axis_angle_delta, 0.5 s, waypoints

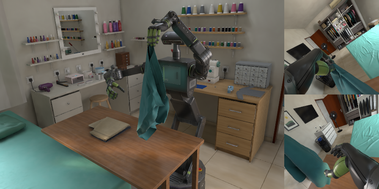R 561 -122 1152, -8 90 -42, 100 9 0, 60, tips 15 9 125, 21 84 125, 4 85 125, -13 85 121, -28 87 109. L 565 156 1485, 45 -1 -89, -89 0 -45, 0, tips 15 -43 125, 22 -53 126, 3 -48 124, -12 -46 122, -28 -49 109. Base. Camera 1557 911 1644, -72 -61 -34, -63 78 -5

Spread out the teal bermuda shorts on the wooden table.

right position: 0.0 0.0 0.0; gripper: 6.0; thumb: 0.0 0.0 0.0; index: 0.0 0.0 0.0; middle: 0.0 0.0 0.0; ring: 0.0 0.1 0.0; little: 0.0 0.1 0.0
left position: 0.0 0.0 0.0; thumb: 0.7 -4.5 -2.9; index: -0.4 2.9 -1.5; middle: 0.2 1.0 -0.6; little: 0.0 0.0 0.0
base: 0.0 0.0 0.0
